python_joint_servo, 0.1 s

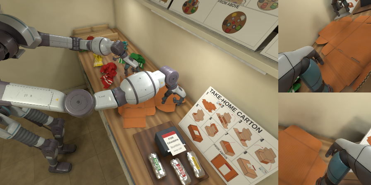R joints 99 8 -58 39 47 -74 26, 1005 -73 937, -22 0 -97, 97 -1 -22, 57, tips 22 5 153, 21 110 154, 8 55 93. L joints 63 50 -38 102 48 -68 22, 768 295 882, 0 0 -100, -97 23 0, 56, tips 21 -6 154, 21 -110 154, 9 -54 93. Torso joints 461. Base. Camera 748 -695 1659, 5 71 -70, 100 -6 2
right.servo_j([1.736, 0.142, -1.007, 0.679, 0.812, -1.291, 0.462])
right.gripper.move(0.057)
right.move_thumb(0.022, 0.005, 0.153)
right.move_index(0.021, 0.110, 0.154)
right.move_middle(0.008, 0.055, 0.093)
left.servo_j([1.100, 0.874, -0.671, 1.787, 0.833, -1.184, 0.388])
left.gripper.move(0.056)
left.move_thumb(0.021, -0.006, 0.154)
left.move_index(0.021, -0.110, 0.154)
left.move_middle(0.009, -0.054, 0.093)
torso.move(0.461)
base.move(0.000, 0.000, 0.000)

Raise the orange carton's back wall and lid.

right.servo_j([1.769, 0.030, -0.995, 0.410, 0.826, -1.210, 0.350])
right.gripper.move(0.056)
right.move_thumb(0.022, 0.006, 0.153)
left.servo_j([1.066, 0.872, -0.674, 1.781, 0.797, -1.141, 0.406])
left.gripper.move(0.057)
left.move_thumb(0.029, -0.005, 0.154)
left.move_index(0.021, -0.111, 0.155)
left.move_middle(0.008, -0.054, 0.093)
torso.move(0.460)
